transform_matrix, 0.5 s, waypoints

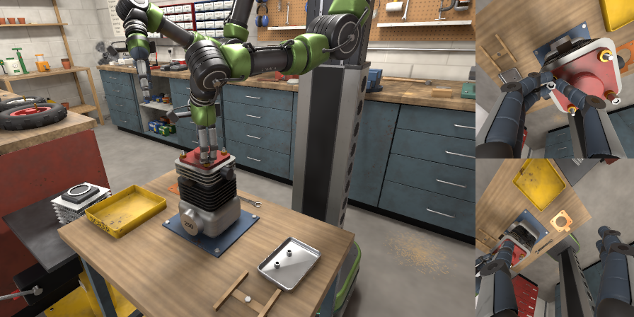R 535 -335 385, 0 0 -100, -59 -81 0, 126, tips 0 -75 146, 12 74 147, -12 74 147. L 584 -59 253, 4 0 -100, -53 -84 -2, 3, tips 0 8 145, 12 -11 146, -12 -12 147. Base. Camera 1027 395 549, -70 -56 -44, -61 79 -4
right matrix: 0.808 -0.589 0.001 0.535 -0.589 -0.808 -0.001 -0.335 0.001 0.000 -1.000 0.385; gripper: 0.126; thumb: 0.000 -0.075 0.146; index: 0.012 0.074 0.147; middle: -0.012 0.074 0.147
left matrix: 0.844 -0.535 0.037 0.584 -0.535 -0.845 -0.004 -0.059 0.033 -0.017 -0.999 0.253; gripper: 0.003; thumb: 0.000 0.008 0.145; index: 0.012 -0.011 0.146; middle: -0.012 -0.012 0.147
base: 0.000 0.000 0.000

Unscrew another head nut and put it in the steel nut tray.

right matrix: 0.808 -0.589 0.002 0.535 -0.589 -0.808 -0.001 -0.335 0.003 0.000 -1.000 0.385
left matrix: 0.767 0.641 0.004 0.587 0.641 -0.767 0.012 -0.059 0.011 -0.007 -1.000 0.255; gripper: 0.000; thumb: 0.000 -0.004 0.139; index: 0.012 -0.006 0.144; middle: -0.012 -0.001 0.142
